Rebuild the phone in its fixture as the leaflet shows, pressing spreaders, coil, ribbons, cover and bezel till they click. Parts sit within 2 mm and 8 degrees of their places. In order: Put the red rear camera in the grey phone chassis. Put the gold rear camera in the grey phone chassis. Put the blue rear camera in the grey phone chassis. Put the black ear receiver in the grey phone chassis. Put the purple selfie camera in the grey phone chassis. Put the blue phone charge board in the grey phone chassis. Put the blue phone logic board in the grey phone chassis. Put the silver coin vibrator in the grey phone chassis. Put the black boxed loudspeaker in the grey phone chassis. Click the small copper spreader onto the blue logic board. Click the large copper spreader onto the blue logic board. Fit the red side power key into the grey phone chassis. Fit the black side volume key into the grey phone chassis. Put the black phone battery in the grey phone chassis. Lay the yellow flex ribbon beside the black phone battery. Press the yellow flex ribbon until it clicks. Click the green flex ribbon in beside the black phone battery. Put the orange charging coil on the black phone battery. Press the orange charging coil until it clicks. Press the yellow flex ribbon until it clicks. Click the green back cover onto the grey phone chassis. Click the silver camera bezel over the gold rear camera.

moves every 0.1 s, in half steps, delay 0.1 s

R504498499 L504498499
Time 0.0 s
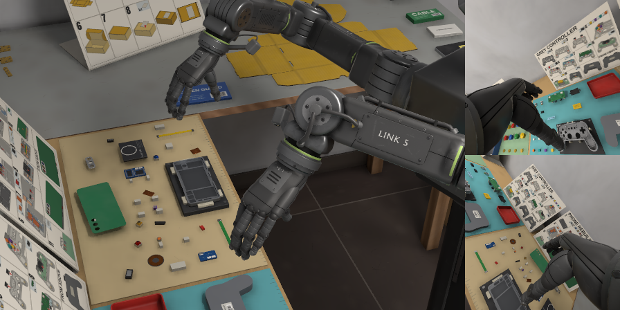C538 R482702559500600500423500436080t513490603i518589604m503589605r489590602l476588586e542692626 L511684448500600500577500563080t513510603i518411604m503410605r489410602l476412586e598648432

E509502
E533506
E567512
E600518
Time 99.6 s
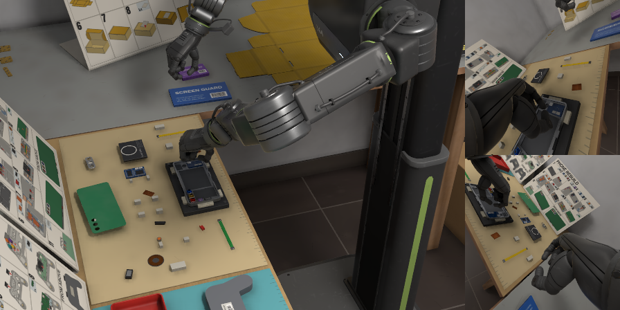C538 R470736642500600500422500437007t515525591i515554591m506536562r492534555l482533550e516665721 L478758585494599516590512459000t515471591i516457592m505464562r492466555l482467550e520675508

L504528495505524504500t500495500
L503526497t500495500
L503518497t500495500
L503512499t500498498i500503499
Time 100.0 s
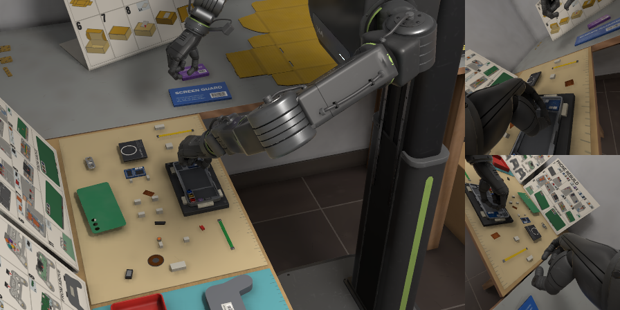C538 R470736642500600500422500437007t515525591i515554591m506536562r492534555l482533550e516665721 L478762584494598519584515447000t515467591i516457592m505464562r492466555l482467550e521678507

L503508499t500496497i501506497m500500498r500500498l500500498
Lt500495496m500500497l501500498
Lt501495497r500500497l501500498
L503500499i501505497m500500497l501500498
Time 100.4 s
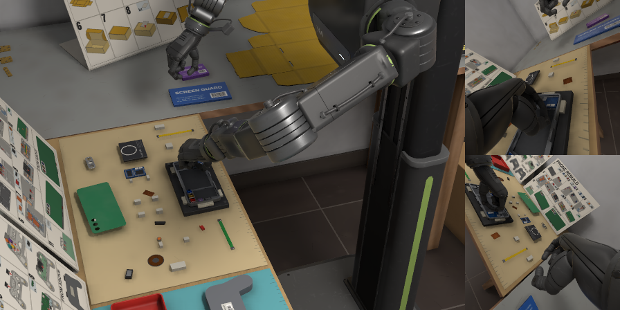C538 R470736642500600500422500437007t515525591i515554591m506536562r492534555l482533550e516665721 L478763584494598519584515447000t514466590i516458591m505464559r492466553l483467547e522679507

Lr500500498l500500498
Lm500500497r500500498l500500498
Lm500500497r500500498l500500498
L503502499r500500498
L504506499501502503500m500500498r500500498l500499498
L504508499m500499498r500499498
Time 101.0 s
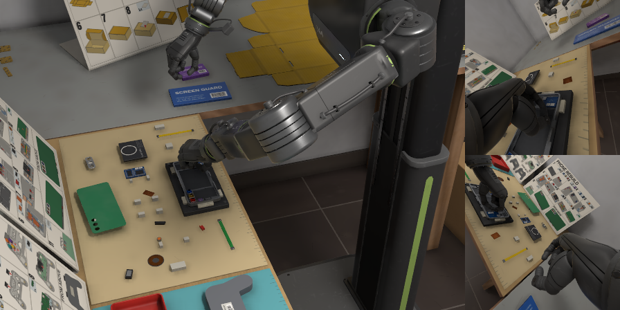C538 R470736642500600500422500437007t515525591i515554591m506536562r492534555l482533550e516665721 L478764584494598519583516447000t515466590i516458591m505464555r492467549l482467544e522680507

hold
L503502499500500500500m500499499l500499499
L502500501m500499499r499499499
L501498503
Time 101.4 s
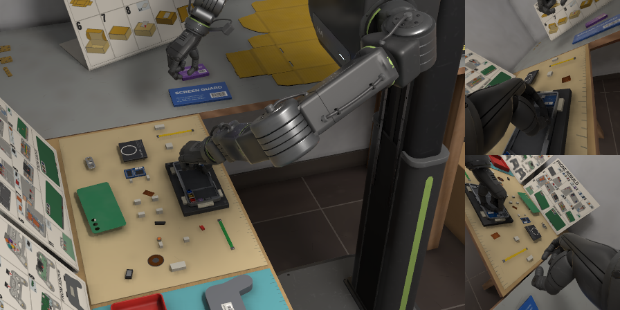C538 R470736642500600500422500437007t515525591i515554591m506536562r492534555l482533550e516665721 L478765584494598520583516447000t515466590i516458591m505462553r492465548l482465543e522681507

L501498504l500499500
Lr500499499
hold
L501492498
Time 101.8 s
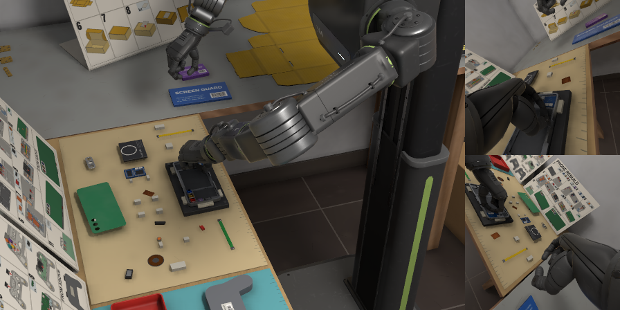C538 R470736642500600500422500437007t515525591i515554591m506536562r492534555l482533550e516665721 L478765585494598520583516447000t515466590i516458591m505462553r491464547l482465543e522681508

L501482496498500499500r500499500
L498470499490500497500
L493464508479500493500
L489460515471500491500
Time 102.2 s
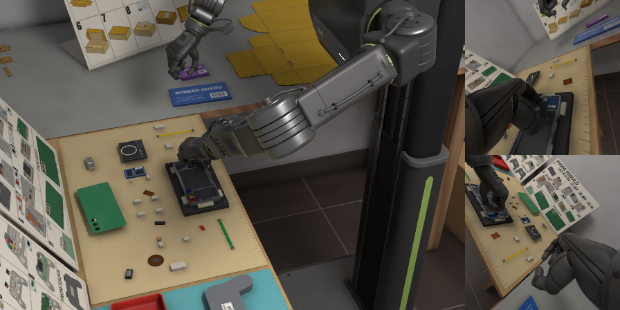C538 R470736642500600500422500437007t515525591i515554591m506536562r492534555l482533550e516665721 L478761585495599516583513446000t515466590i516458591m505462553r492464547l482465543e519675510

L486464517469500490500
L490472512475500494500e464432562
Le480462538
L500490500492500498500
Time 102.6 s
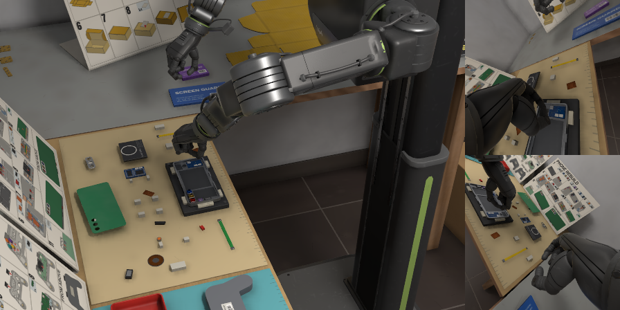C538 R470736642500600500422500437007t515525591i515554591m506536562r492534555l482533550e516665721 L476756587499600501584501445000t515466590i516458591m505462552r492464547l482465543e512663519

hold
L503498499
hold
L500500500500498500500i501504497e501508498
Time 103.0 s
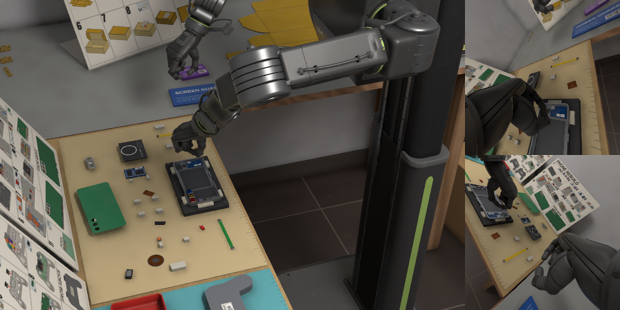C538 R470736642500600500422500437007t515525591i515554591m506536562r492534555l482533550e516665721 L476756587500600500584500445000t515466590i516458591m505462552r492464547l482465543e512661521

L490500499500490500500t500502501i500497500m500500502r500501501l500500501e501518496
L478502495500480500500t499515503i498482502m500501505r500501503l501502504e505534491
L464502495499470502500t498524502i496473502m500502507r500502507e504540495
L454502494499460502500t499521501i497477501m500501506l500501503e501546503
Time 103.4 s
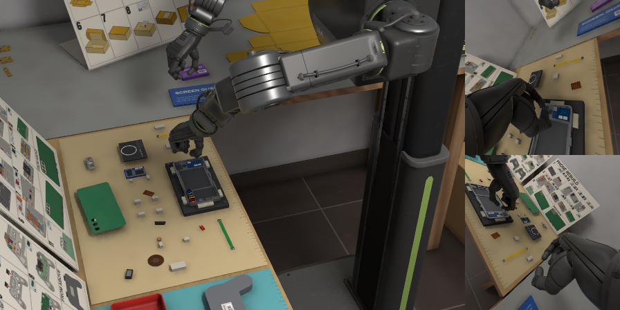C538 R470736642500600500422500437007t515525591i515554591m506536562r492534555l482533550e516665721 L472756587500600500588500453014t514479593i514442593m505463557r492465551l482466546e512665520

L447502494499456502500t499514500i498487500m500500505e503552505
L445502495500454500500t500506500r500500502l500500501e503558509
L443502495500452500500l500500501e501556517
L444504493500452500500t500500499l500500501e502556521
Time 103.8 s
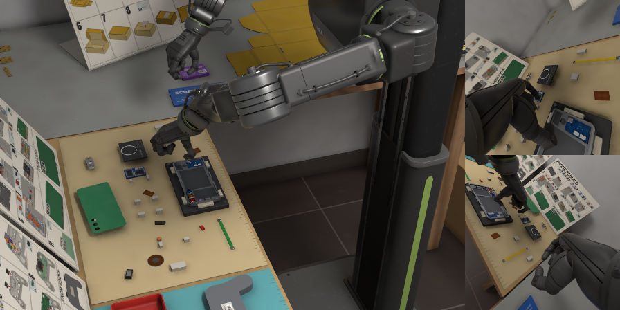C538 R470736642500600500422500437007t515525591i515554591m506536562r492534555l482533550e516665721 L463757586501600500597499477033t513493593i512429593m505463562r492466555l482466548e512674521

L445504493499452502500l500500501
L445502493499452502500l500500501
L444502493499452502500
L444502493499452502500
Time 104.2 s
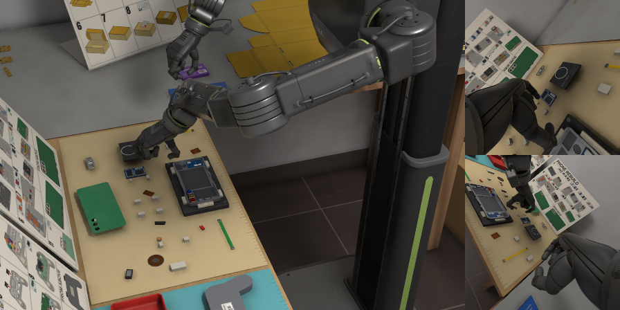C538 R470736642500600500422500437007t515525591i515554591m506536562r492534555l482533550e516665721 L454757585501600499600499504033t513492592i512429593m505463562r492466555l482466549e512680527

L442502492499454502500
L445504493501456503500
L459516496499466502500
L475526499499478504500
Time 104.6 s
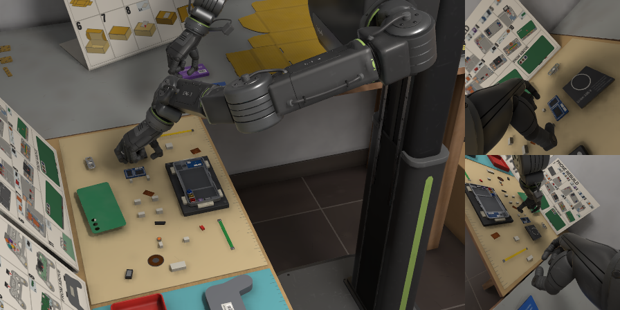C538 R470736642500600500422500437007t515525591i515554591m506536562r492534555l482533550e516665721 L444759584501600500596499529033t513492592i512429593m505463562r492466555l482466549e510684536

L490524499
hold
hold
hold
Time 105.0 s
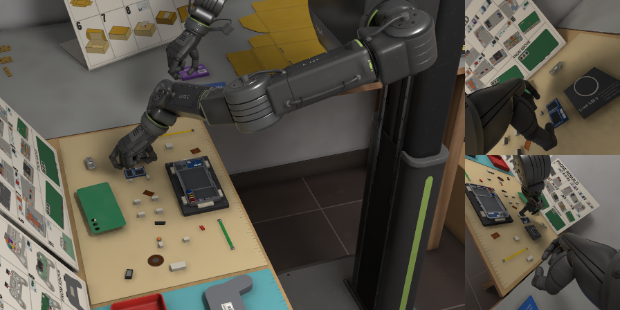C538 R470736642500600500422500437007t515525591i515554591m506536562r492534555l482533550e516665721 L443762584500600499594500533033t513492592i512429593m505463562r492466555l482466549e510687539

L503498499
hold
L501504503
L500514506502498501500e503522516
L498526512e509534524
L498532512e513544527
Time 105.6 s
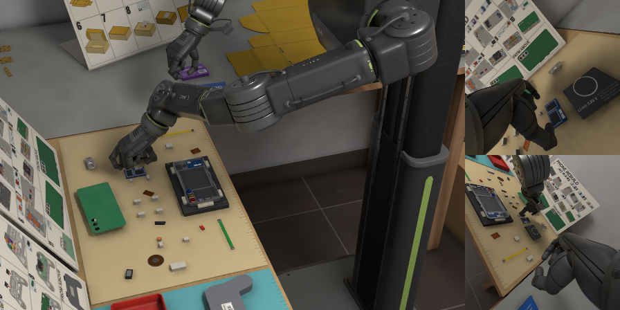C538 R470736642500600500422500437007t515525591i515554591m506536562r492534555l482533550e516665721 L443763585500600499594500533033t513492592i512429593m505463562r492466555l482466549e511689541

L500532508500500500500e513542525
L501526504e513536519
L502518501e511526512
hold
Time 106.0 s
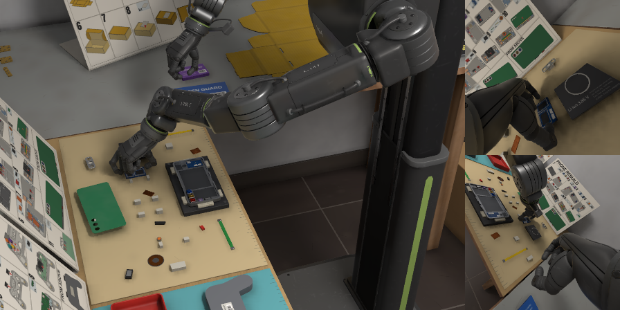C538 R470736642500600500422500437007t515525591i515554591m506536562r492534555l482533550e516665721 L442768587500600500594500534033t513492592i512429593m505463562r492466555l482466549e513695544

hold
hold
hold
Lt500497499i501503499l501501501
Lt500495499i501505499
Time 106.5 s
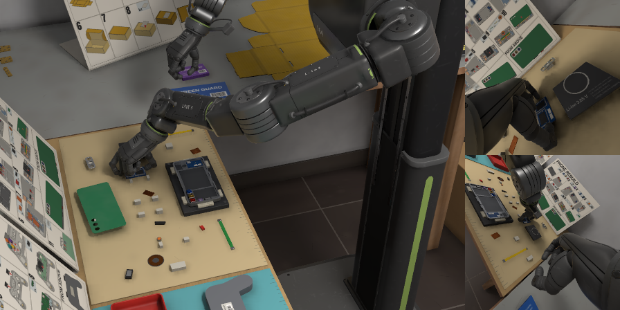C538 R470736642500600500422500437007t515525591i515554591m506536562r492534555l482533550e516665721 L442769587500600500594500534032t513492592i512429593m505463562r492466555l482467549e513696544

hold
L504494499i500504499
L505488497i500501500
L505482497t500496499i500503499m500500499r500500499l500500499e502504492
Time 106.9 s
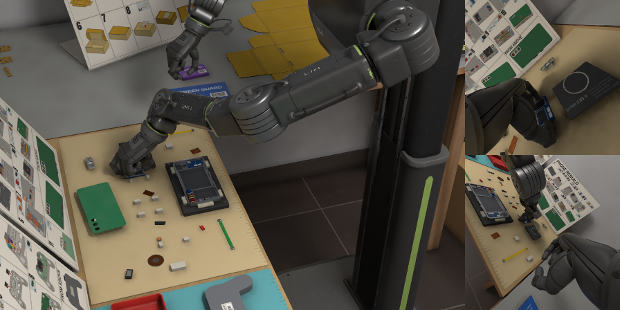C538 R470736642500600500422500437007t515525591i515554591m506536562r492534555l482533550e516665721 L442768587500600500594500534027t513488591i513433591m505463562r492466555l482467550e513696543

L505480497i500503499m500500497r500500497l500500498e504506493
L504484499t500496499e503506497
Lm500500497l500500498e502504501
Lm500500497r500500498l500500498
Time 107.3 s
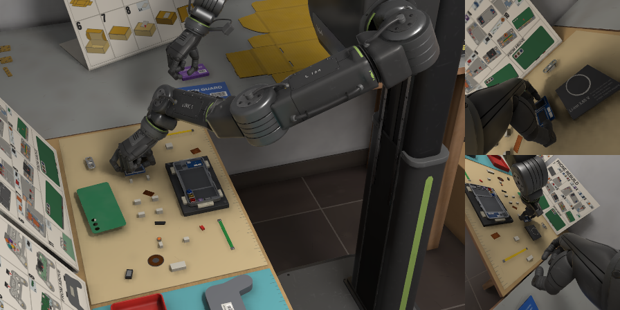C538 R470736642500600500422500437007t515525591i515554591m506536562r492534555l482533550e516665721 L442766586500600500594500534026t513487591i513433591m505463559r492466553l482467548e514696542

Lr500500498
hold
Lm500500499r500499498l500499499
L503490499
L503474497
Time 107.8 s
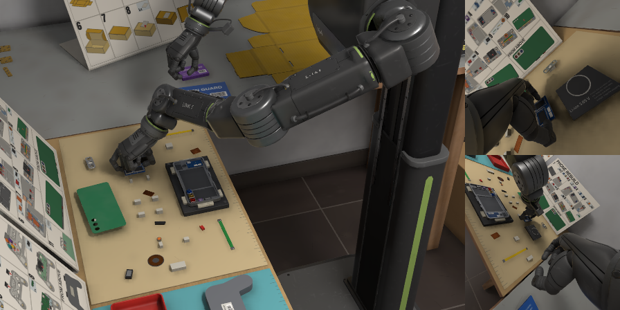C538 R470736642500600500422500437007t515525591i515554591m506536562r492534555l482533550e516665721 L442766587500600500594500534026t513487591i513433591m505463556r492465550l482466546e514696542

L512464483
L527460460
L546468433502500501500
L561480406
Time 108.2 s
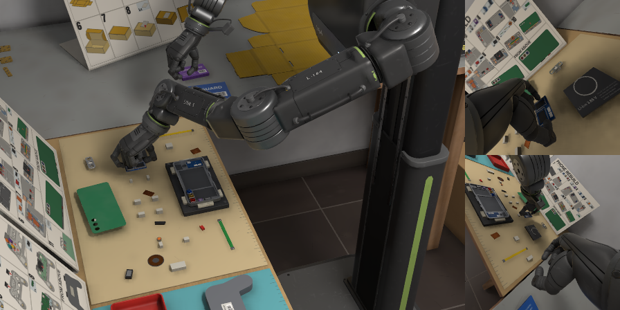C538 R470736642500600500422500437007t515525591i515554591m506536562r492534555l482533550e516665721 L445760582500600500594500533026t513487591i513433591m505463556r492465549l482466545e515694533

L571490388502500501500
L575494381502500501500
L577496380
L577498380502500501500e576486385
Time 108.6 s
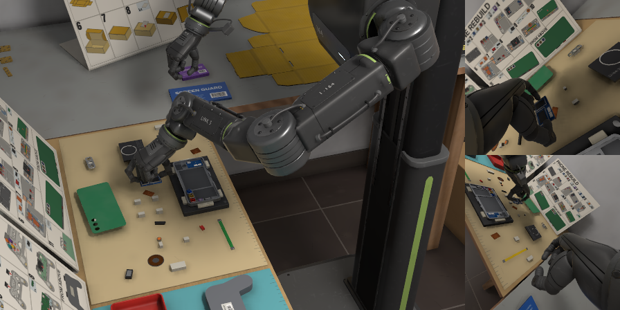C538 R470736642500600500423500437007t515525591i515554591m506536562r492534555l482533550e516665721 L457759563498600501594501533026t513487591i513433591m505463556r492465549l482466545e524694512

L579500380e582480393
L579502380502500501500e588478400
L579502380e600482408
L578500378502500501500
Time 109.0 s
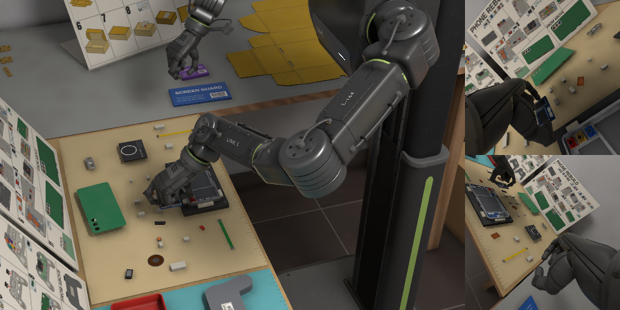C538 R470736642500600500422500437007t515525591i515554591m506536562r492534555l482533550e516665721 L469759544497600502594502533026t513487591i513433591m505463556r492465549l482466545e539691495

L574500385
L568502396
L554510422500500500500
L534522452t500498500i500502500m500500499l500500499
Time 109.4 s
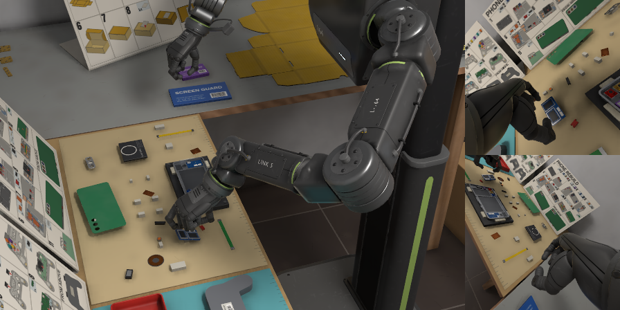C538 R470736642500600500422500437007t515525591i515554591m506536562r492534555l482533550e516665721 L481759527497600502594502533022t513484590i513436591m505463556r492465549l482466545e555688485

L515530478t500501501i500501501m500500506r500501506l500501505
L507534492500500500500t501498500i500504501
L503532499t501497500i500504501
L503526499t501496500i501505500
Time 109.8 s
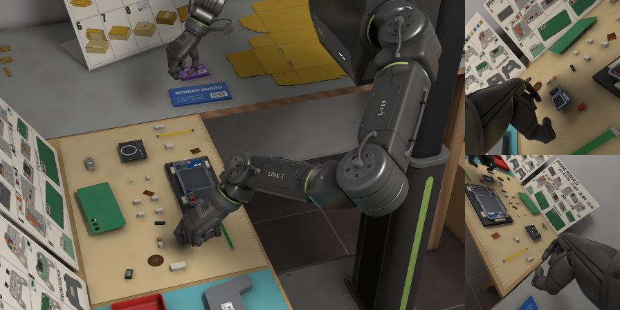C538 R470736642500600500422500437007t515525591i515554591m506536562r492534555l482533550e516665721 L482764524497600502594502533018t514482590i514440592m505463562r492466555l482467550e557689484

L502522501t501497500i501505500e492508506
L500516500t501497500i501505500e490504505
L500510500t500498500i500505500
Lt500498500i500505500
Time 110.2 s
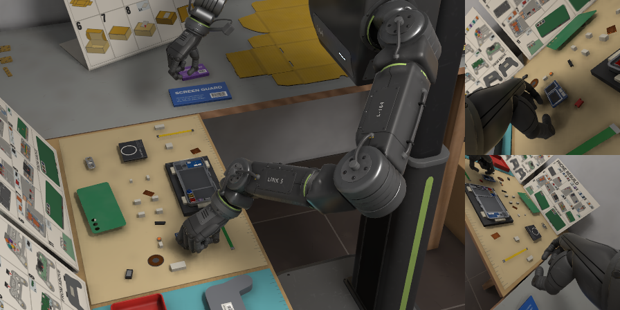C538 R470736642500600500422500437007t515525591i515554591m506536562r492534555l482533550e516665721 L482768524497600503594502533011t515478590i515446592m505463562r492466555l482467550e556690485

L502502501t500497500i500505500
Lt500496500i501505500
Lt500496500i501505500
Lt500496500i501505500
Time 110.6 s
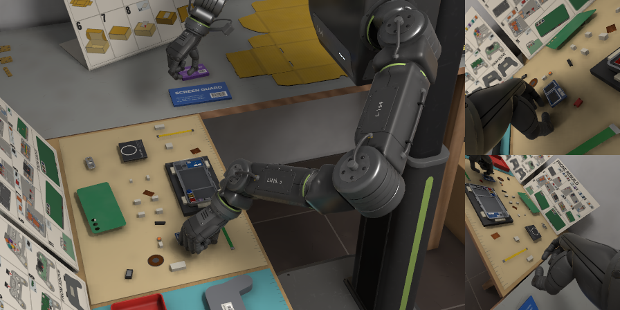C538 R470736642500600500422500437007t515525591i515554591m506536562r492534555l482533550e516665721 L482768524497600502594502533004t515474591i516452592m505463562r492466555l482467550e556691485

Lt500497500i500505500
Lt500497500i500505500
Lt500496500
L502496501t500501500i499493500
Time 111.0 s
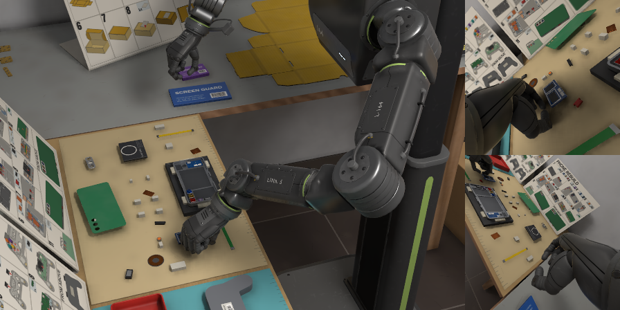C538 R470736642500600500422500437007t515525591i515554591m506536562r492534555l482533550e516665721 L482768524497600502594502533000t515471591i516457592m505463562r492466555l482467550e556691485

L501482503t500507500i499486500
L501464504500502500500t499513500i498482500
L498448506500506500500t499512500i498486499
L496442507500514500500
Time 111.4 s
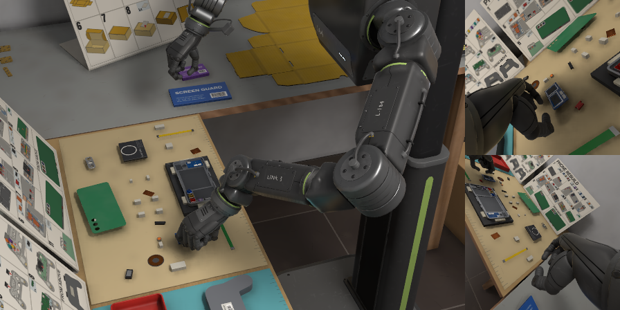C538 R470736642500600500422500437007t515525591i515554591m506536562r492534555l482533550e516665721 L482764524497600502595502532017t514481591i514440592m505463562r492466555l482467550e557689484

L494456506500526500500
L492474506498538499500
L492488504498546499500
L492496504498548499500e498476493
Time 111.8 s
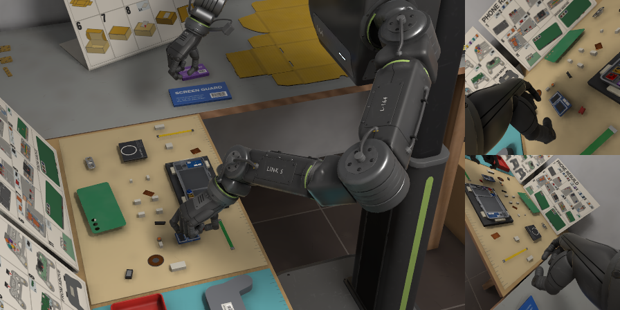C538 R470736642500600500422500437007t515525591i515554591m506536562r492534555l482533550e516665721 L480758525498600502599502514022t514484591i513436591m505463562r492466555l482467550e557684483

L494498505499548502500
L494498506499548502500
L496498507499548502500
L494498506500548500500e475462500
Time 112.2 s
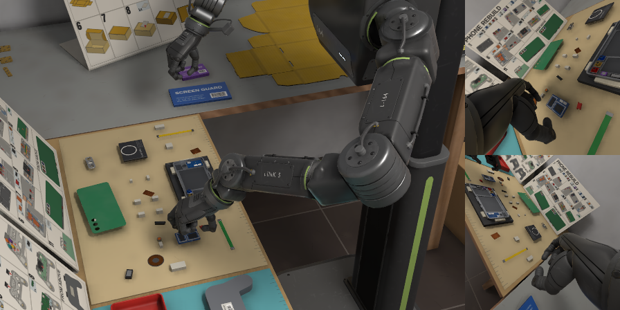C538 R470736642500600500422500437007t515525591i515554591m506536562r492534555l482533550e516665721 L479758526498600502599502487022t514484591i513436591m505463562r492466555l482467550e557681482

L494498506500548500500e468454502
L494498506498548499500e460450506
L494498505498548499500e457452512
L494498506498548499500e453450515
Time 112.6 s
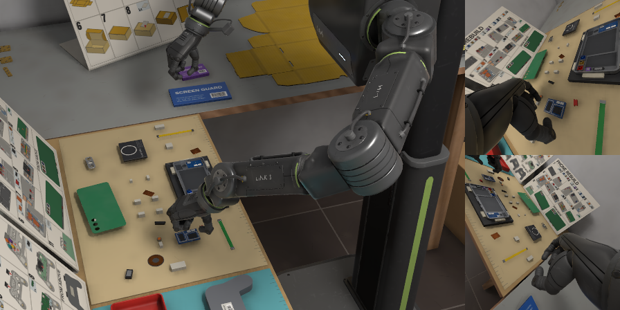C538 R470736642500600500422500437007t515525591i515554591m506536562r492534555l482533550e516665721 L478758527499600502591502460022t514484591i513436591m505463562r492466555l482467550e551673482

L492496504498548499500e462468515
L492498504497548501500
L492496506499548502500
L495498509500550500500
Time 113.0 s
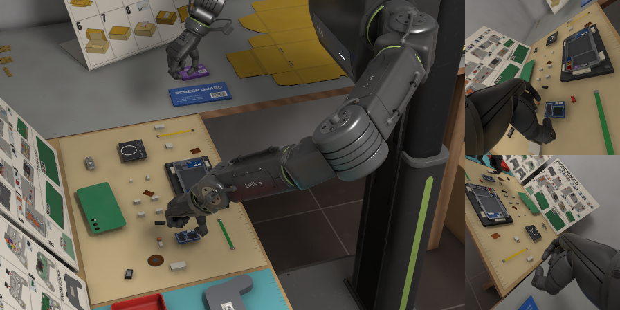C538 R470736642500600500422500437007t515525591i515554591m506536562r492534555l482533550e516665721 L476758528499600500577501436022t514484591i513436591m505463562r492466555l482467550e546670484

L495496509500550500500
L495496509500550500500
L496498507499550502500
L496500507500548500500
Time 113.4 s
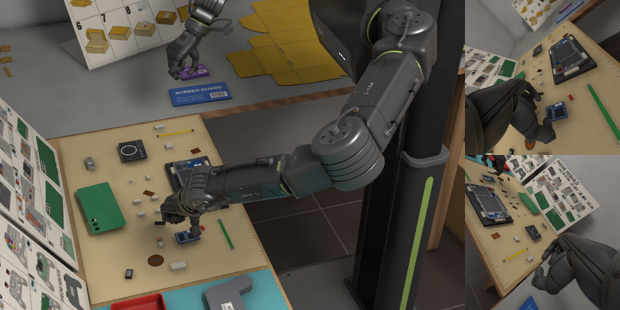C538 R470736642500600500422500437007t515525591i515554591m506536562r492534555l482533550e516665721 L474758529500600500556500417022t514484591i513436591m505463562r492466555l482467550e546677486

L496508505500542500500
L496512505500532500500
L497512503499520502500
hold
